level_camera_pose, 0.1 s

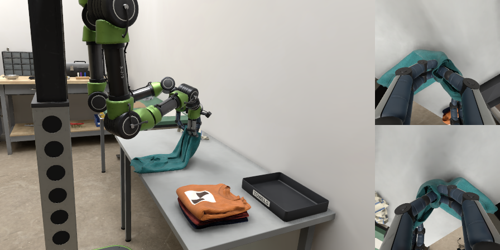R 58 406 1318, 8 99 15, -45 17 -88, 0, tips 0 -8 143, 12 8 144, -12 9 145. L 12 406 1422, 16 99 -4, 95 -17 -26, 0, tips 0 7 143, 12 -8 144, -12 -9 145. Base. Camera 1372, 1 27 96, 100 -5 0
R515602579508599515455517412000t500500500i500500500m500500500 L503601606516599496595483474000t500500500i500500500m500500500 B500500500

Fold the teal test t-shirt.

R518602580508599515455517412000t500506497i500496499m500495498 L507601606517599496595483474000t500493497i500504498m500505498 B490503499
